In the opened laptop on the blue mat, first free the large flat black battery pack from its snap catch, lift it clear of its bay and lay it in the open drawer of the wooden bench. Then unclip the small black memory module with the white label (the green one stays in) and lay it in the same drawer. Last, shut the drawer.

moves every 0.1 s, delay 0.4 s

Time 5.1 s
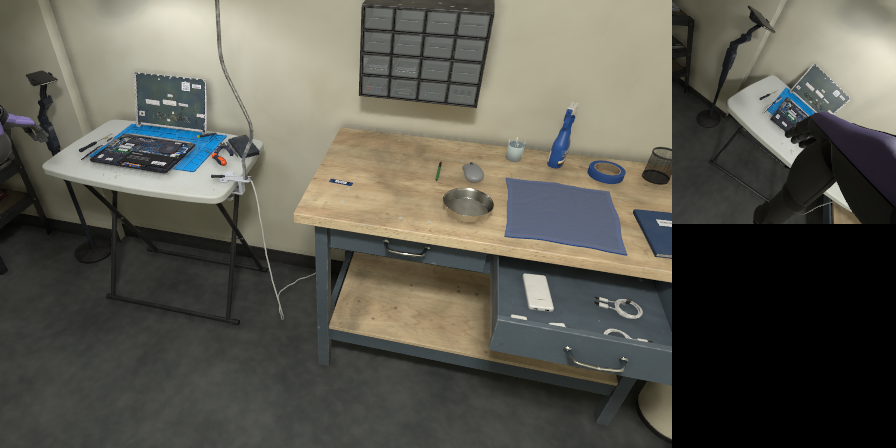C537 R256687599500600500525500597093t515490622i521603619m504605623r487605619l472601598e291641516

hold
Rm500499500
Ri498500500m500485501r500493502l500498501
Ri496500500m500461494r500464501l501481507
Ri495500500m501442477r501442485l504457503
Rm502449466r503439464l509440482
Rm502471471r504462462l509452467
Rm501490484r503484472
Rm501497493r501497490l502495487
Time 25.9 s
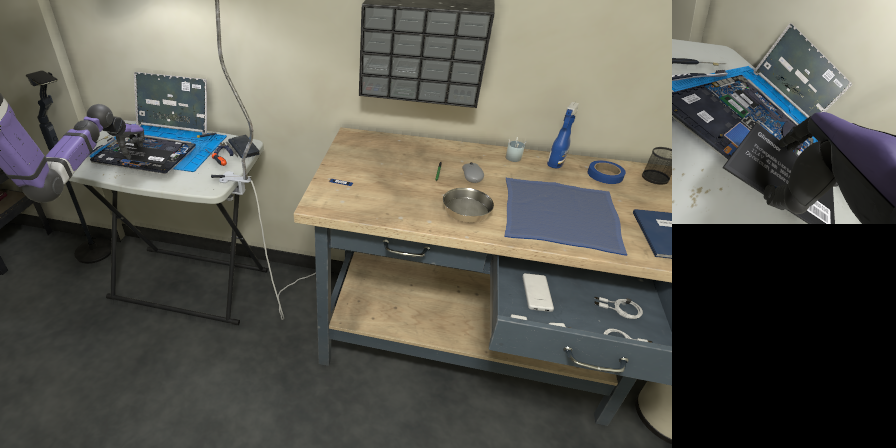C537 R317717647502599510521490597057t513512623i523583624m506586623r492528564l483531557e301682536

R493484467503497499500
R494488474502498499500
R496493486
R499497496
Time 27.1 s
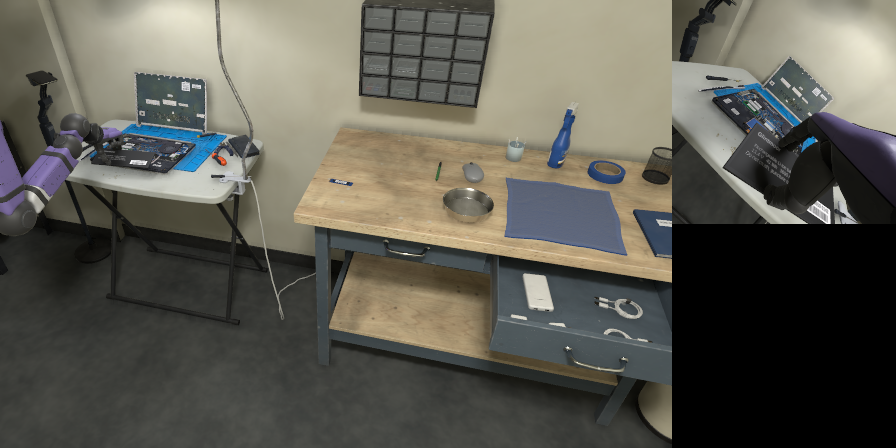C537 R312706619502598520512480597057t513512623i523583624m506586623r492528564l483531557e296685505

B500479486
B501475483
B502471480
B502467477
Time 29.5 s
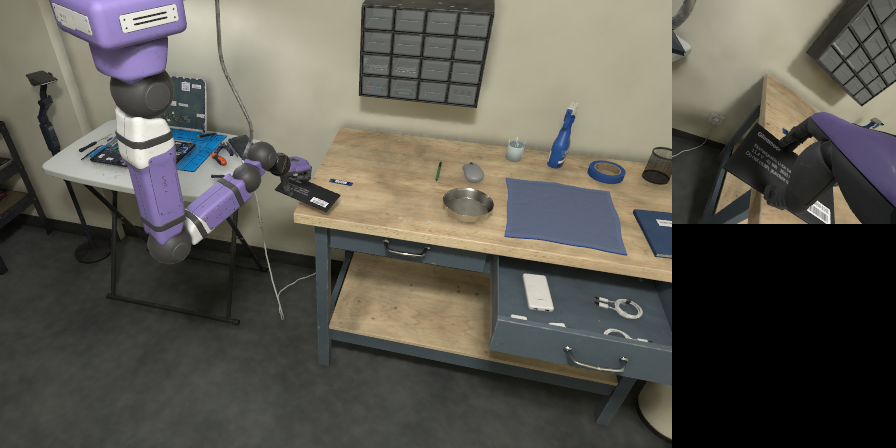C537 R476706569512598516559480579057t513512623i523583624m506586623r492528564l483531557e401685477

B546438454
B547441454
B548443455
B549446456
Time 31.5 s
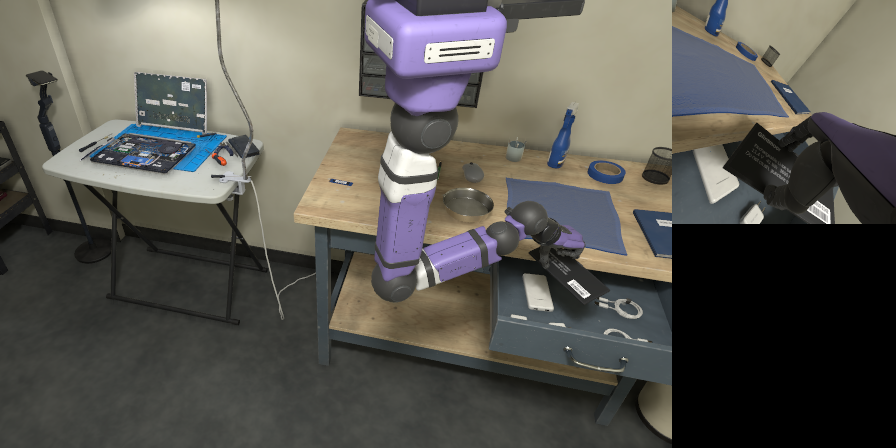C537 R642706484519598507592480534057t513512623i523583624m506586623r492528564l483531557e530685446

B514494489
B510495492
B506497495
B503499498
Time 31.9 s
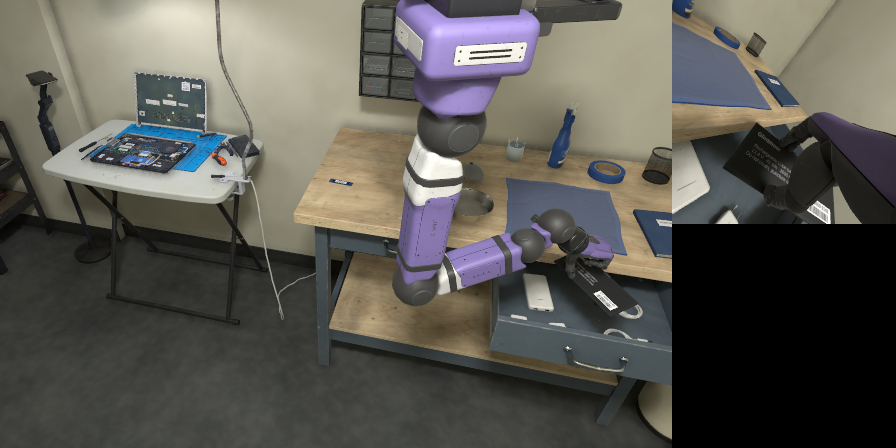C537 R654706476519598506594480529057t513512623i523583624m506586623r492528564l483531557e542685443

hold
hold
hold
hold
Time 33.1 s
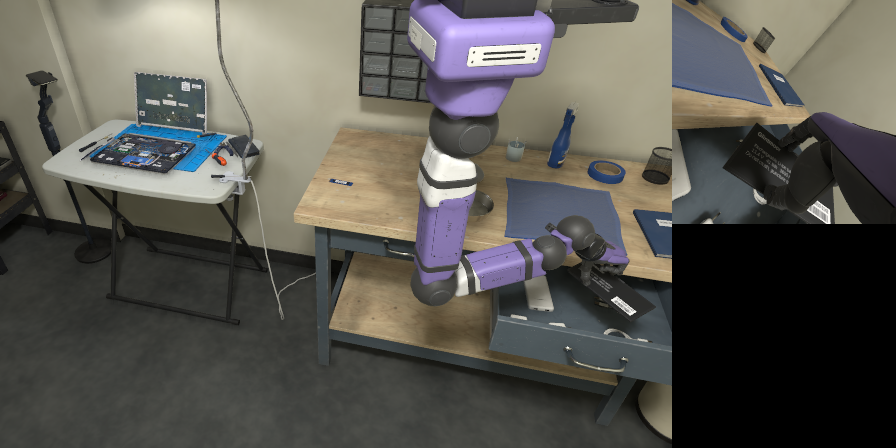C537 R663711475518598501590484540057t513512623i523583624m506586623r492528564l483531557e552685443

R509518504495482502500
R508517503496482502500
R505516502497482503500
R503516500497482503500
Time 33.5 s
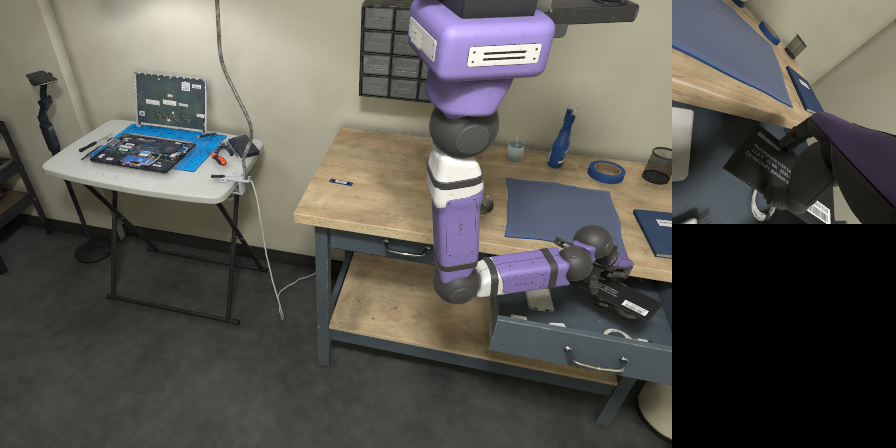C537 R669720478516599495578491562057t513512623i523583624m506586623r492528564l483531557e564685444

R502522501498484503500
R501530504499486502500
R501536508499491502500
R502537509
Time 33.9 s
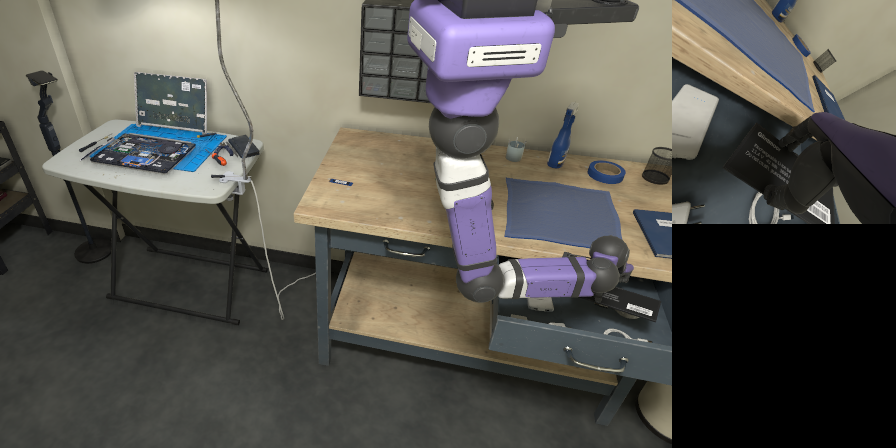C537 R672728479514599494559497581057t513512623i523583624m506586623r492528564l483531557e576683443

R502532509
R501525506500500499500
R501513503
R501504501
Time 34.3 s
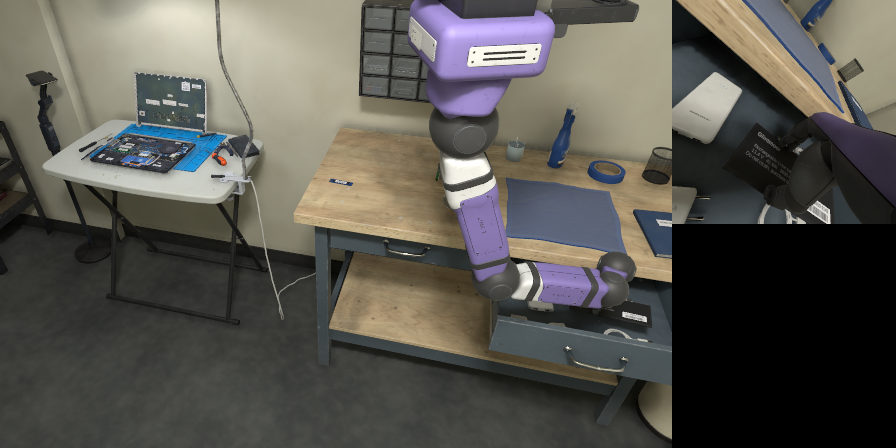C537 R672741481511599494544501590057t513512623i523583624m506586623r492528564l483531557e584680442

hold
hold
hold
R500501500
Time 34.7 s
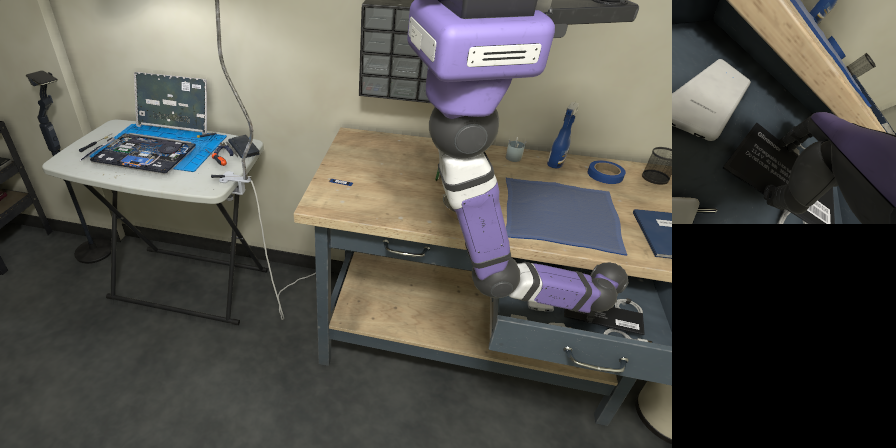C537 R673750483512599494544500590057t513512623i523583624m506586623r492528564l483531557e585680443

R500502500
R500504500
R500504500
R500504500
R500504500
R500504500
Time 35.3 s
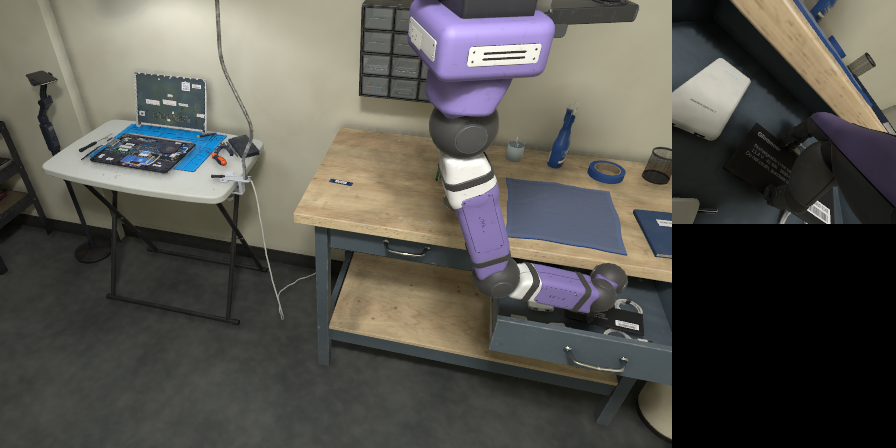C537 R673750483512599494544500590057t513512623i523583624m506586623r492528564l483531557e584680443

R500505500
R500500500t506537481i499484496m500476492
Rt502515494i498480491m500481494
Rt502513495i498478491
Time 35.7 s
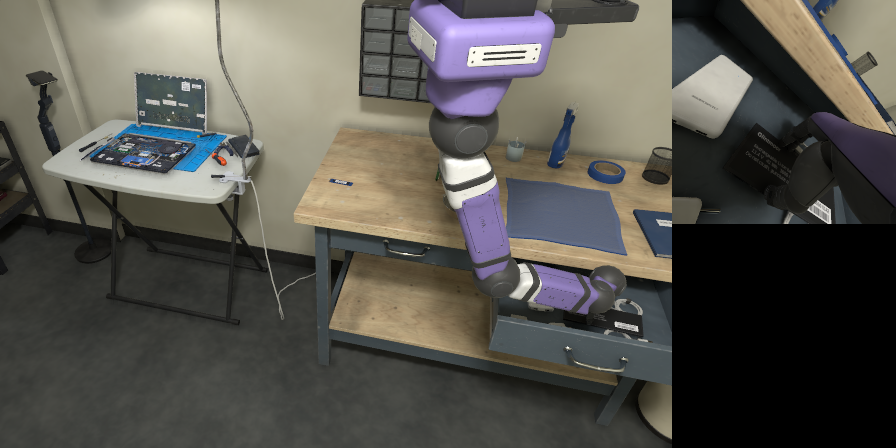C537 R673752483512599494544500590057t513512623i523583624m506586623r492528564l483531557e585680443

Rt502514493m500489497
Rt503515491i497476491m500494499
Rt503516489i495476490m500495499
Rt504516490i493480493m500494499l501500500
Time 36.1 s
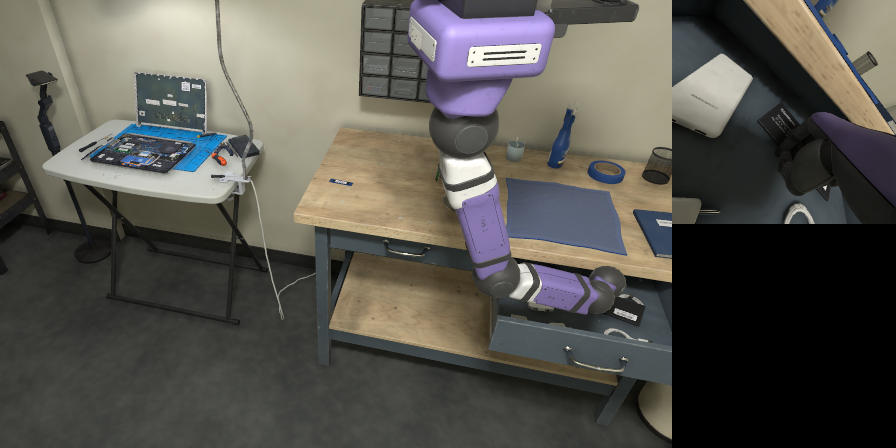C537 R673752483512599494544500590000t518556608i522562622m505553614r492528564l483531557e585680444

Rt497480513i497514504m501515509r500500503l501500504
Rt498483513i499510503m501511509r499503514l499501514
Rt498479510i500503501m500512506r499502510l499501510
Rt497471508i501507501m500519505
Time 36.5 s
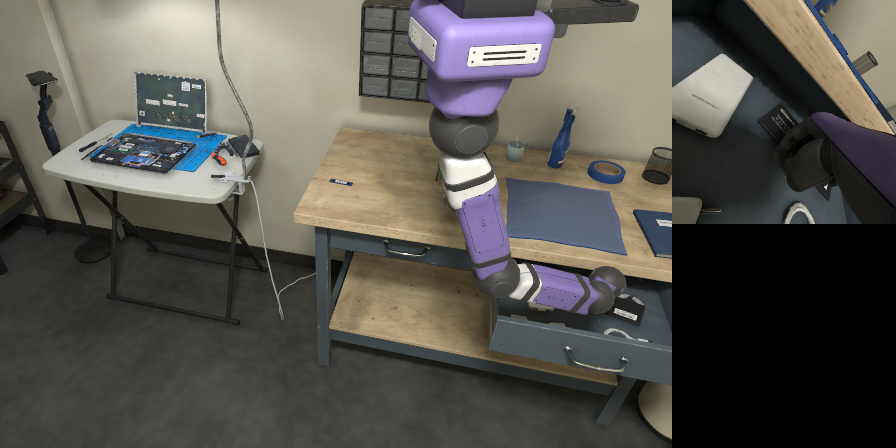C537 R673752483512599494544500590000t517560609i527551619m505545614r492528564l483531557e585680444

R500499501t497464506i500514501m500526504r500501503l500501502
Rt498468502i501522501m500528502l500501502
R500498500501500500500t500471500i500525499m500527500l500501502
Rt500480500i498518499l500500503
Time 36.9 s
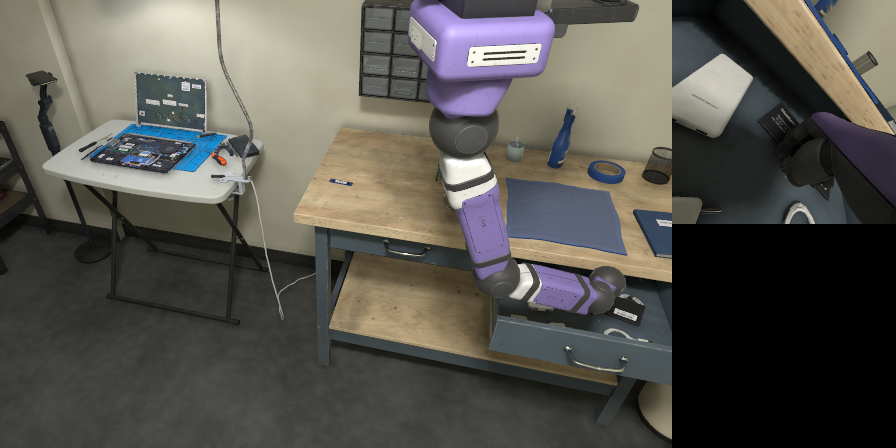C537 R673752483512599494544500590000t517556616i526561622m505547618r491530575l482531566e585680444

R500498499m501510500
Rt501497500i498503500m501503500l500500501
R500498500t501499500l500500501
R500498500
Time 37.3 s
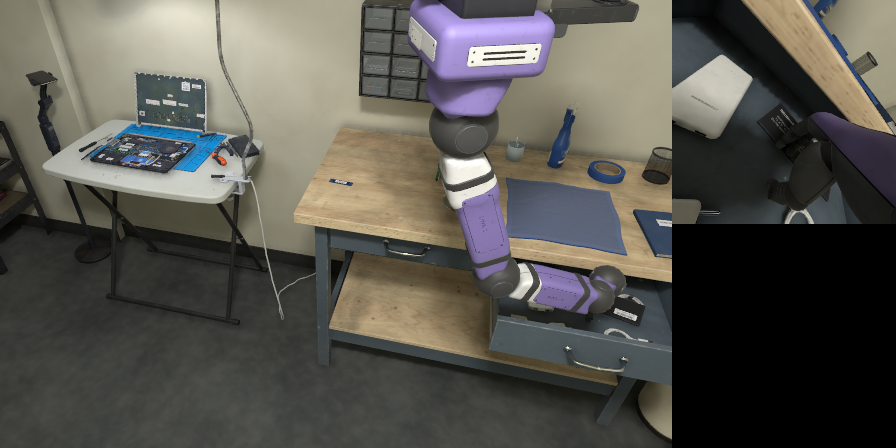C537 R673752483512599495544500590060t514510622i527586623m505586623r491531578l482533569e585680443

R500497500
R499492499
R499485497
R499476494
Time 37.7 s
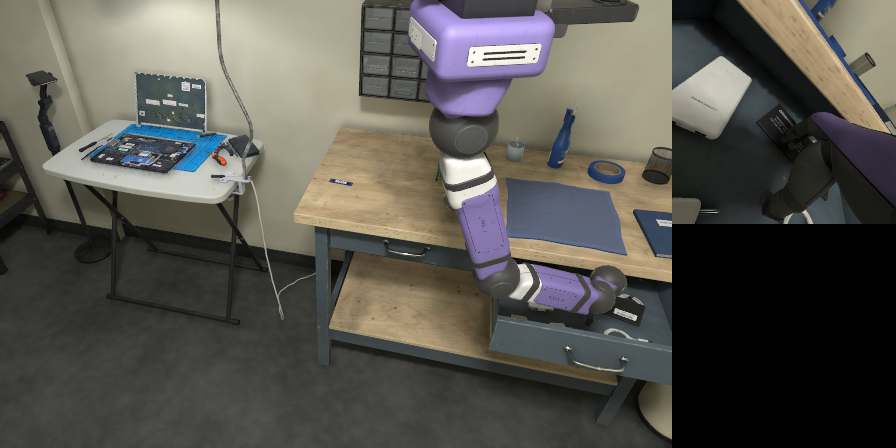C537 R673751483512599495544499590072t515504622i524591622m506591623r491531578l482532570e584680443

R499467493
R498458493500503500500
R499453494500507499500
R498460498501512498500
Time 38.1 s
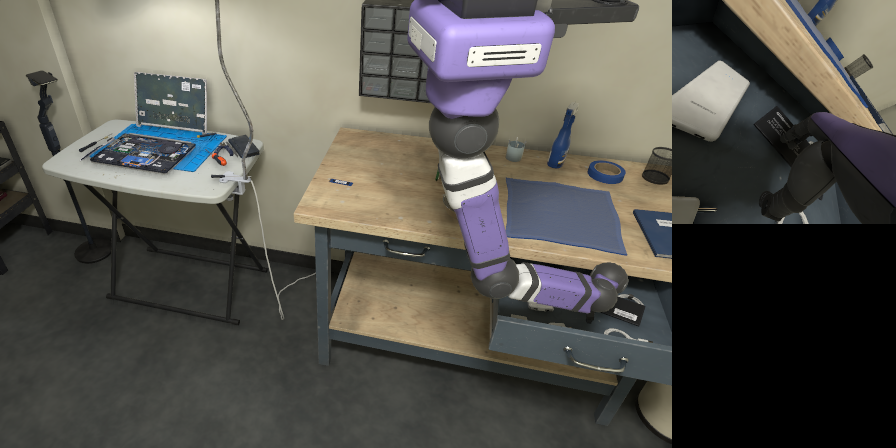C537 R673748483512599495544499590072t515504622i524591622m506591623r491531578l482532571e584680443

R498472502502516498500
R495481505503517498500
R494483505504518497500
R492483502505518497500
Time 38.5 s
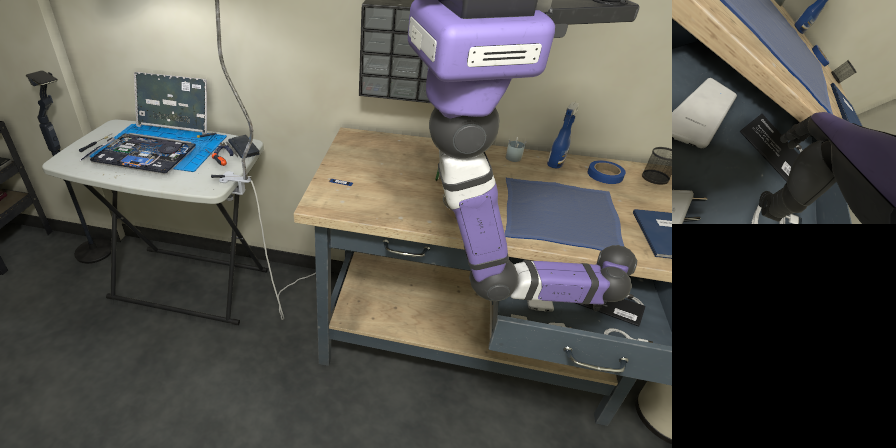C537 R672731480513599494548499588072t515504622i524591622m506591623r491531578l482532571e583681442

R489482500506518497500
R487480498506518498500
R484479497506517498500
R482479495507517499500
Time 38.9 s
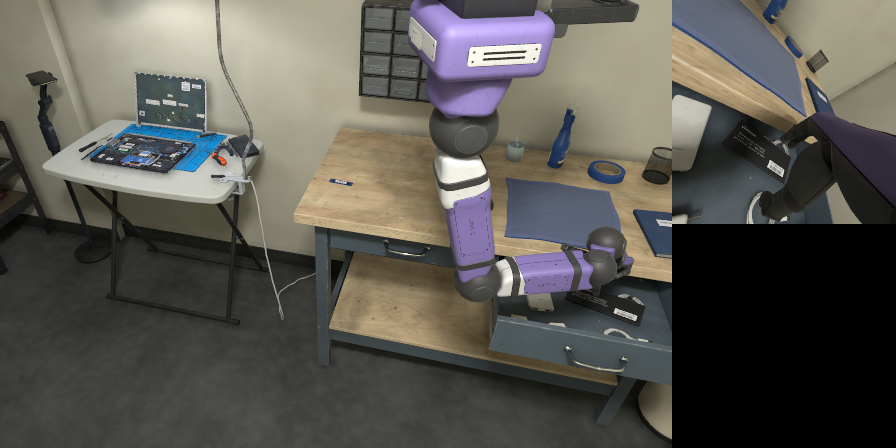C537 R671721481515599495568494573072t515504622i524591622m506591623r491531578l482532571e573683443

R481480493508516499500
R482482493507514499500
R485484493506511500500
R490490496504507500500
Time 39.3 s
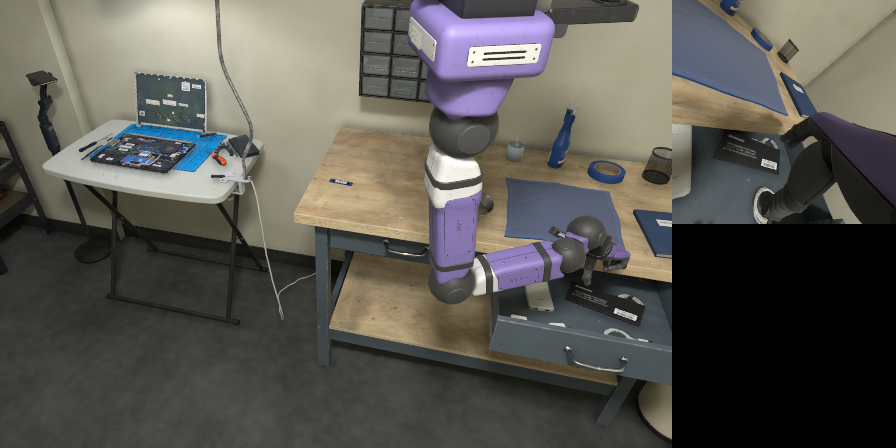C537 R666713481517598499584486553072t515504622i524591622m506591623r491531578l482532571e560685444

hold
R499500500
hold
hold
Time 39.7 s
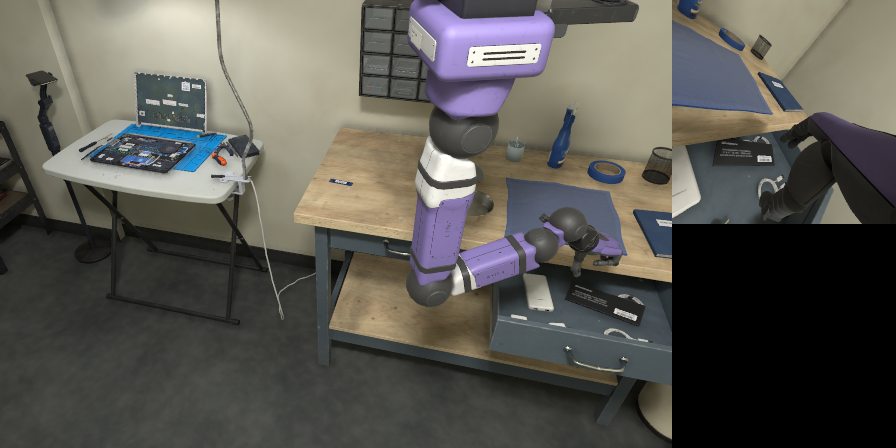C537 R658705478518598506592481533072t515504622i524591622m506591623r491531578l482532571e549685442

Rt500499500i499501500m500497500
Rt500496500i497505499m499483497
Rt500491500i494509497m498465488
Rt500488500i493510497m499455473
Ri495507497m501464470
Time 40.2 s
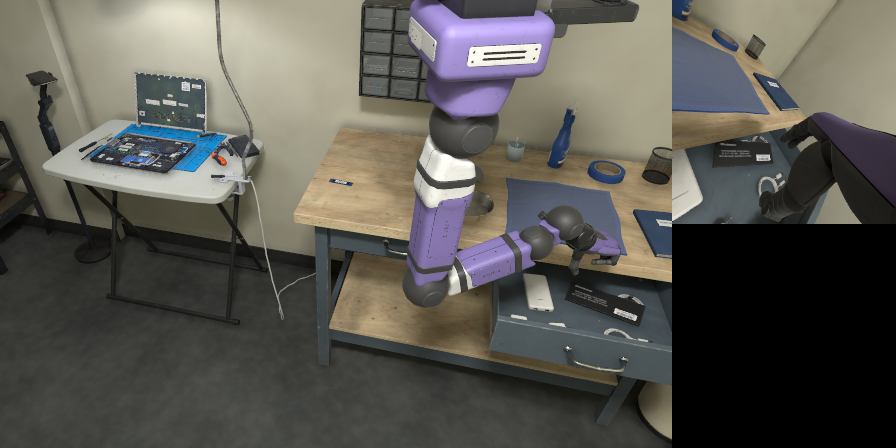C537 R657704478519598507593480530072t515504622i524591622m506591623r491531578l482532571e547685442

Rm501483482
Rm501494492
Rt500499500m501497494
hold
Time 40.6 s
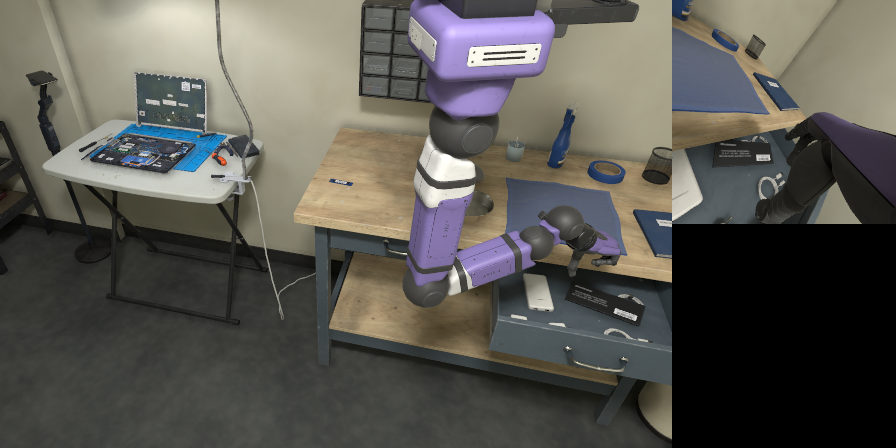C537 R657704478519598507593480530066t515493622i517601620m505549605r491531578l482532571e547685442

B499500501
B496501503
B492503506
B488506509
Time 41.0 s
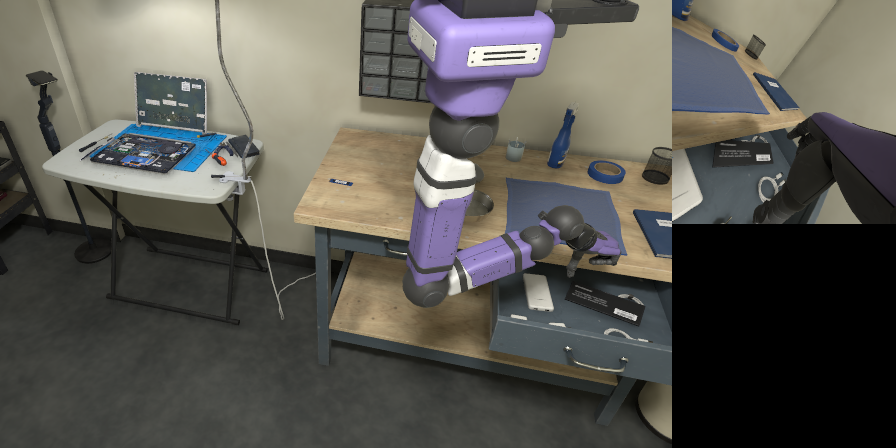C537 R657704478519598507593480530065t515490622i516603619m506537589r491531578l482532571e547685442

B485507513
B481508515
B478510518
B474513521
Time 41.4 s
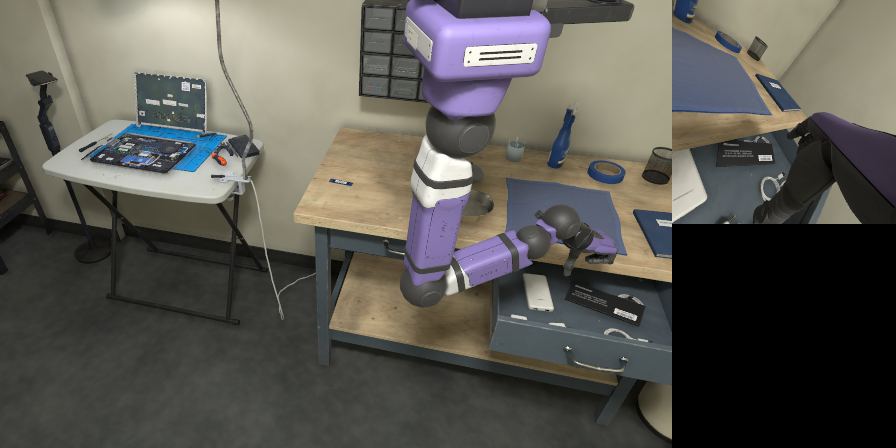C537 R655704479519598507593480531065t515490622i516603619m507537587r491531578l482532571e546685442

B471514523
B467516526
B465519528
B462522531
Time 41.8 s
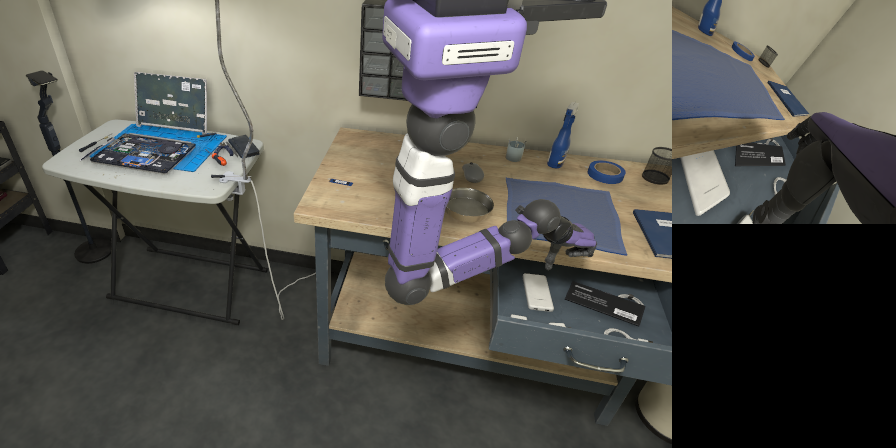C537 R644704487518598508591480536065t515490622i516603619m507537587r491531578l482532571e538685444

B459524533
B456527535
B454530537
R500500501 B452533539
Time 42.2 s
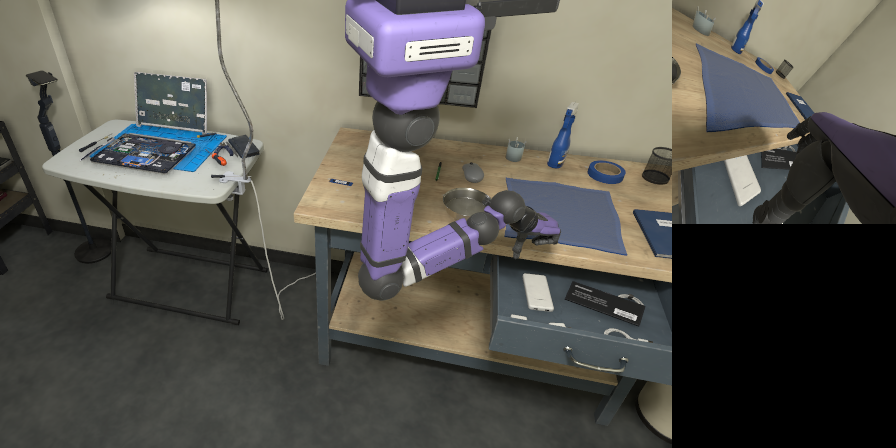C537 R625704498518598509588480543065t515490622i516603619m507537587r491531578l482532571e524685447

B450536541
B448540542
B448543543
B448546545
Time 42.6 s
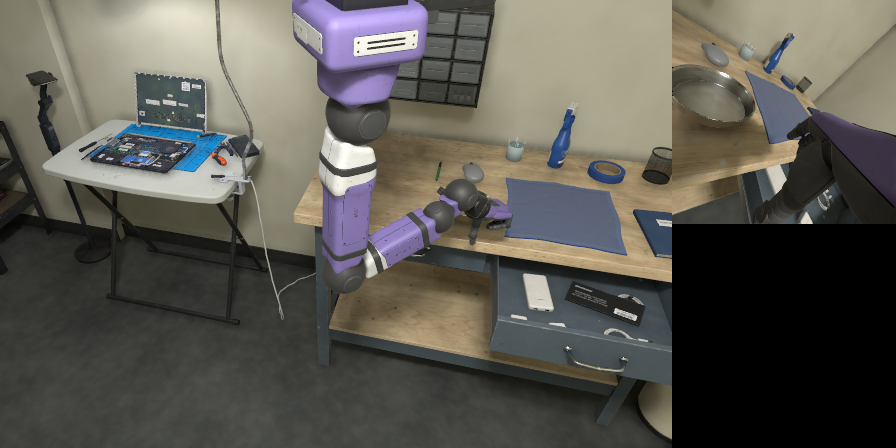C537 R599704514517598511583480552065t515490622i516603619m507537587r491531578l482532571e503685452

B447549546
B447553547
B448556548
B450558549
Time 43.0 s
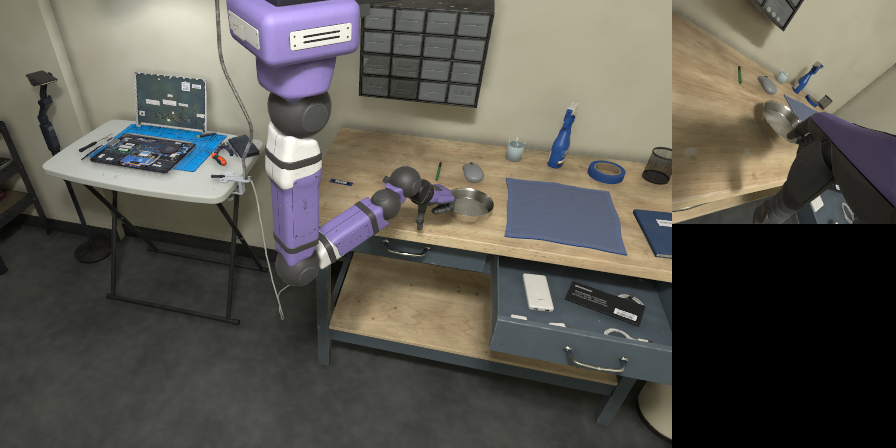C537 R564704532515598513576480562065t515490622i516603619m507537587r491531578l482532571e478685458

B451560549
B453563549
B455565549
B458566549
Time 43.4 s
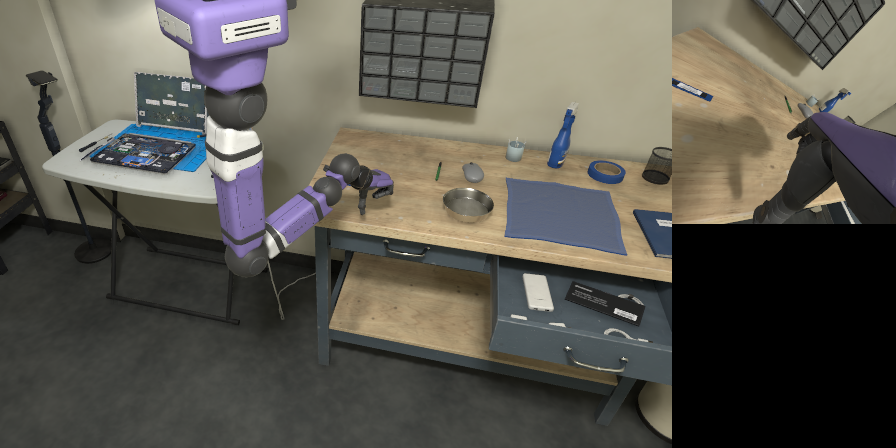C537 R523704551513598515567480572065t515490622i516603619m507537587r491531578l482532571e448685466

B460566549
B463567549
B466567548
B470567547
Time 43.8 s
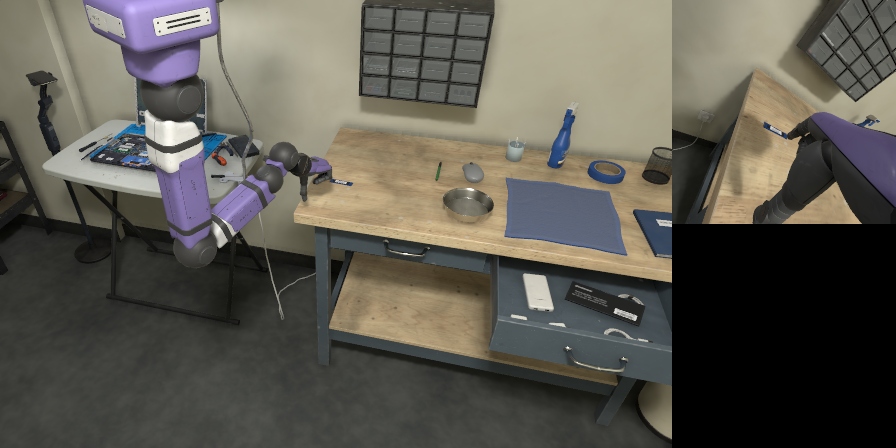C537 R479704570511598517556480580065t515490622i516603619m507537587r491531578l482532571e417685474

B473566546
B476565545
B478563543
B481561542
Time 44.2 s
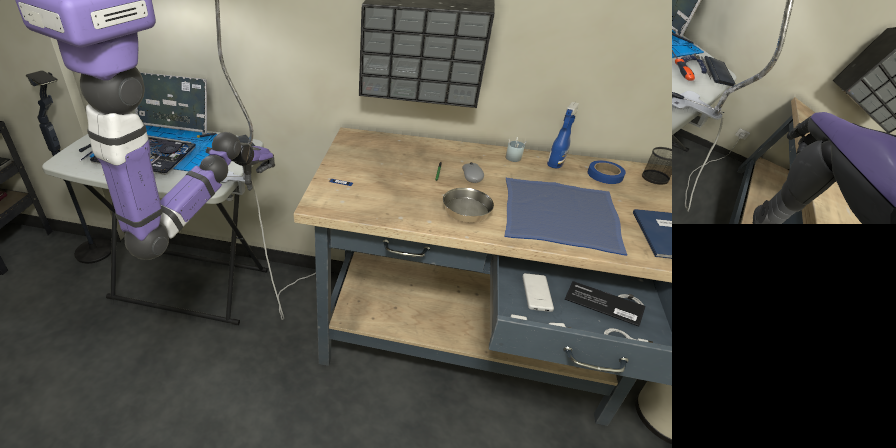C537 R429704587508598518543480588065t515490622i516603619m507537587r491531578l482532571e379685483

B485558540
B487555539
B489553537
B491550535
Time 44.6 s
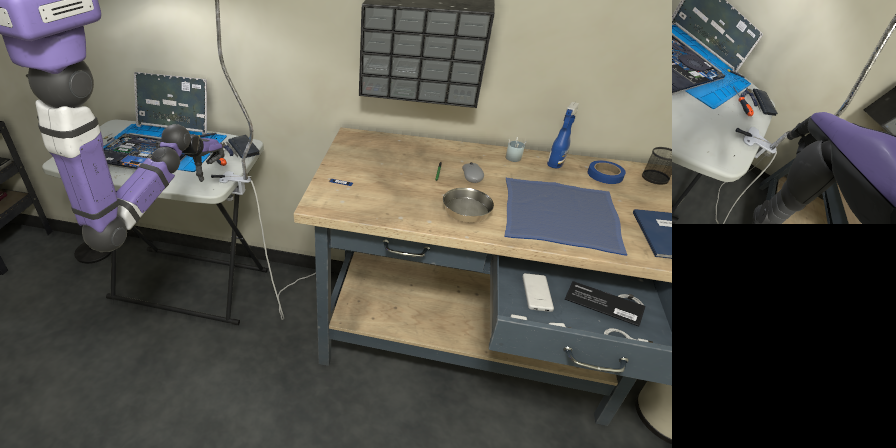C537 R394704599506598519532480592065t515490622i516603619m507537587r491531578l482532571e359685488

B493546533
B495542530
B497539528
B497535525
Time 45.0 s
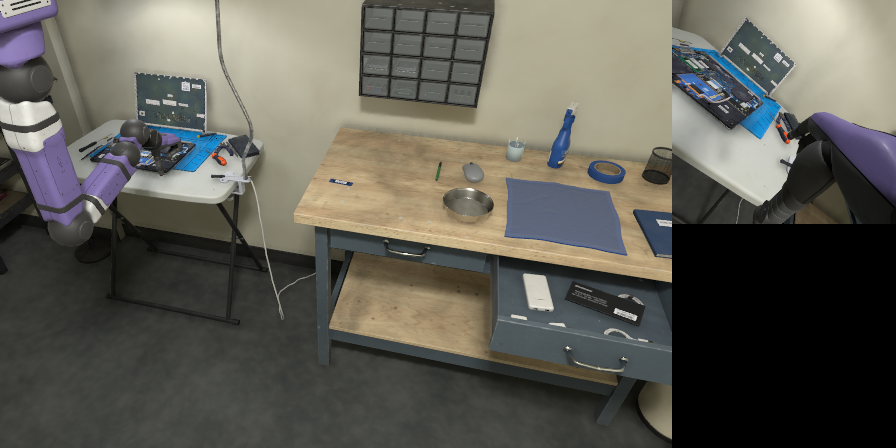C537 R359704608504598519522480596065t515490622i516603619m507537587r491531578l482532571e336685494

B498531523
B499527520
B499523518
B500520515
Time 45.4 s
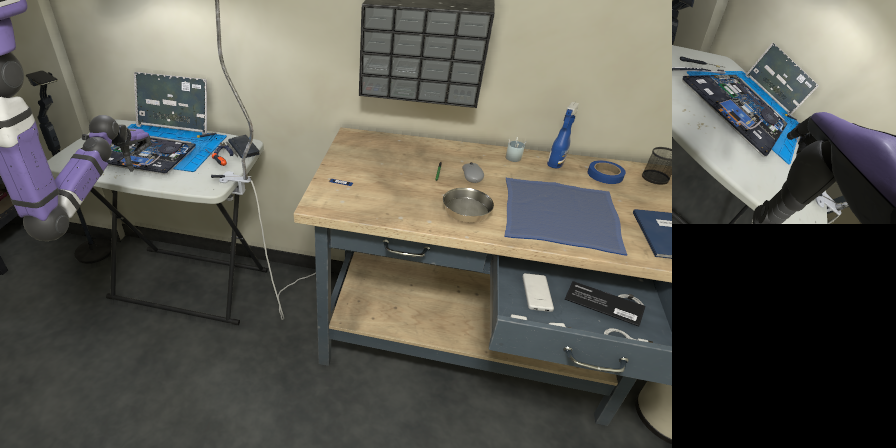C537 R333704614502598520513480597065t515490622i516603619m507537587r491531578l482532571e319685499

B501516512
B500512509
B500508506
hold
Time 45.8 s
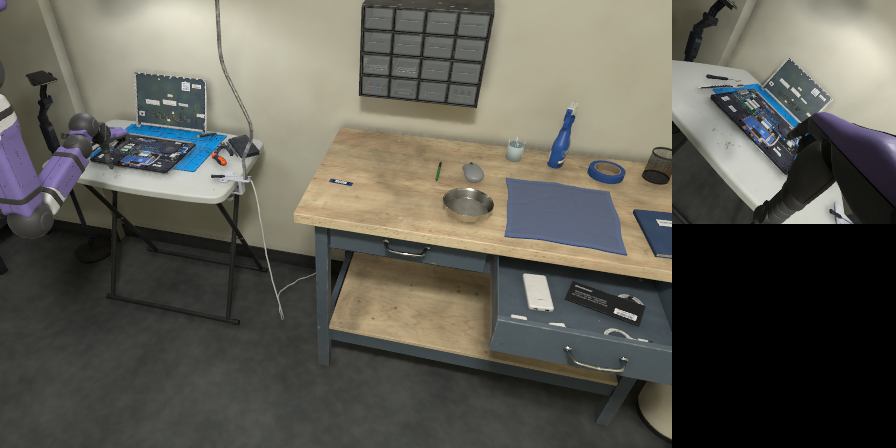C537 R316704617501598520508480598065t515490622i516603619m507537587r491531578l482532571e308685502

hold
hold
hold
hold
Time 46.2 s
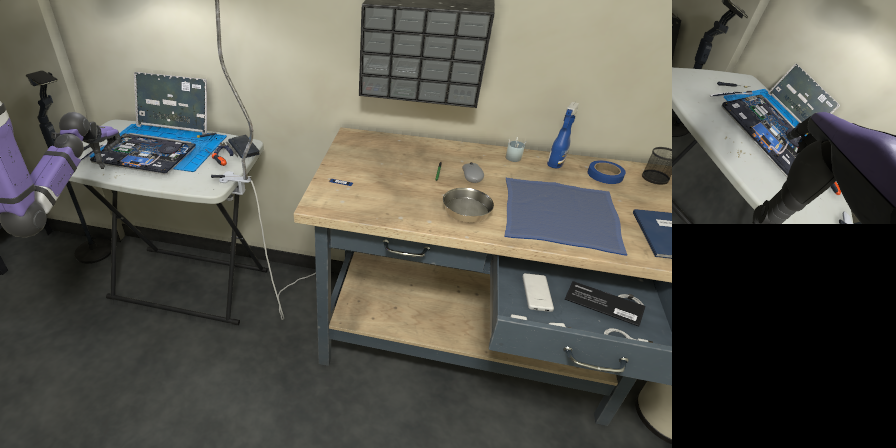C537 R309704619501598520505480598065t515490622i516603619m507537587r491531578l482532571e303685503

hold
R500501502t500501500i499499500
R499505511500496497500t500509500i499492503
R499509523499492494500t500512500i499490503
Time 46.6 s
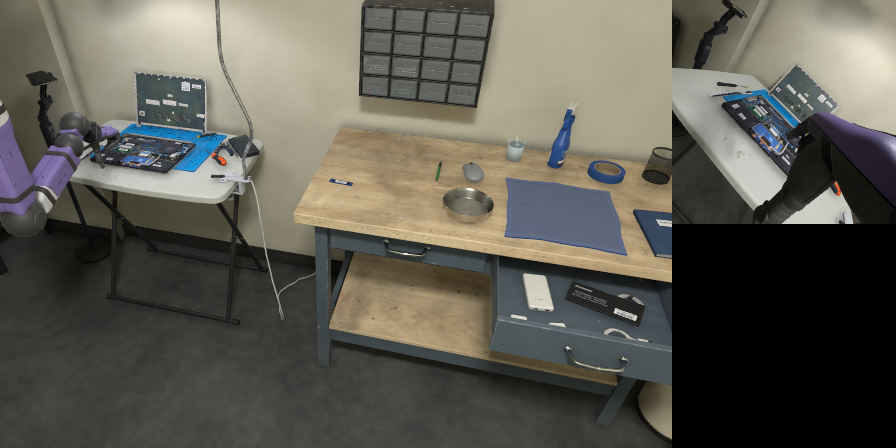C537 R309704619501598520506480598065t515490622i516603619m507537587r491531578l482532571e303685503

R499512534499489492500t500510499i500492502
R498514541499486491500t500508498i500492499
R497514543499484491500i500496499
R497512544499484491500t500504497i500495495
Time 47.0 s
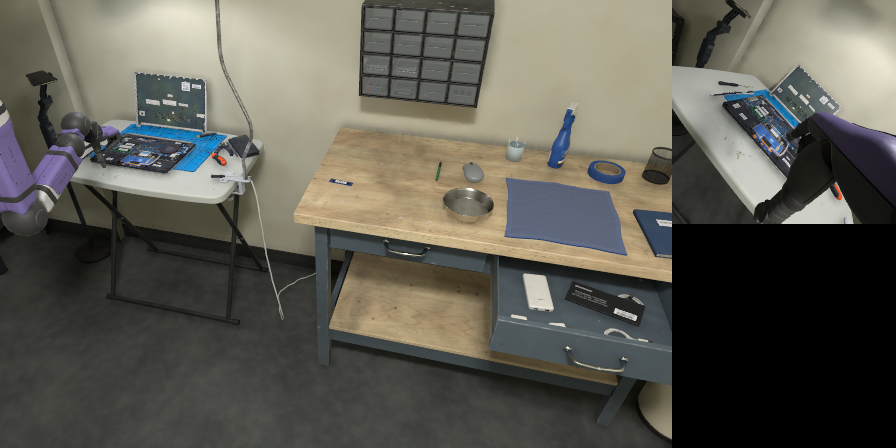C537 R309706622503598520501480598057t515495623i515598620m507537587r491531578l482532571e303685505

R496510543499484490500t500502497i500498496
R495508542499483491500t500504500i500496501r500500499l501500500
R495505541500483491500t501514500i501486500m500498496r500499497l501500498
R496502541500483492500t500502499i500499500m500500499r500500499l501500500
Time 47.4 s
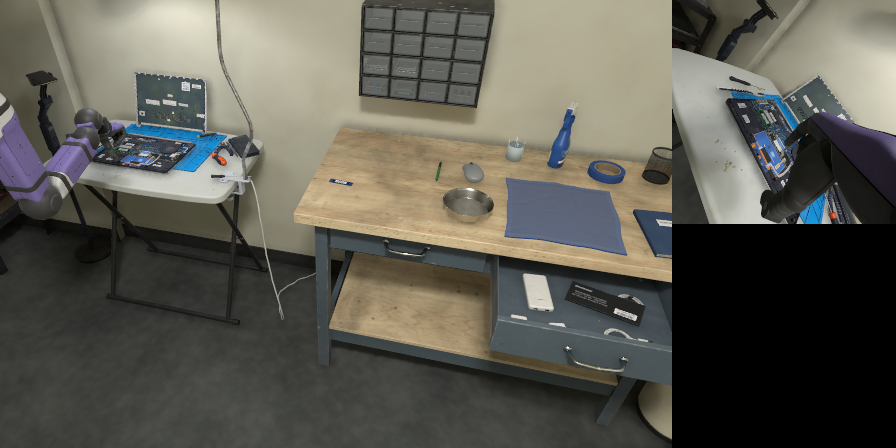C537 R308711639511597519479483596042t515505621i515589620m507537587r491531578l482532571e306685521

R494500539500483492500t501508501i501492498m500499498r500500498l501500499
R494497538501483492500t501515499i502485496m500499496r500499496l501499497
R493495535501483493500t501521498i502478495
R492493533501482494500t501515497i501486496m500498496r500499496l502499496
